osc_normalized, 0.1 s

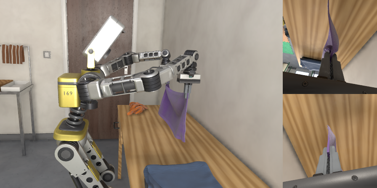R 552 -158 1093, 0 0 -100, -100 -3 0, 3. L 539 209 1094, 2 -47 -88, 100 3 0, 3. Base. Camera 167 -1209 1363, 13 96 -24, 99 -12 5

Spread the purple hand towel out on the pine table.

[0.053, -0.001, -0.031, 0.012, -0.056, 0.000, 0.99, 0.053, -0.001, -0.025, -0.001, -0.062, 0.024, 0.98, 0.000, 0.000, 0.000]
